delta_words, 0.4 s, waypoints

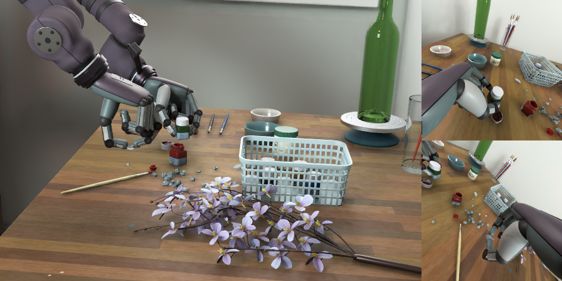R -125 397 1194, 11 99 -2, 98 -11 15, 1, tips 16 27 122, 17 50 123, 7 36 70, -9 35 61, -23 34 55. L -46 434 1454, 24 64 -73, -95 -1 -31, 8, tips 12 -25 139, 13 -60 140, 7 -38 66, -9 -36 57, -23 -36 52. Camera 473, 1 30 95, 100 -4 0

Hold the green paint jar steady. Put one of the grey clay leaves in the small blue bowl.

R right 75 away 89 tipnear 1 ccw 5 tipright 5 close 1t500501499i500497498m500500500r500500500l500500500 L left 71 down 2 away 27 cw 1 close 8t504471490i506530486m500500500r500500500l500500500
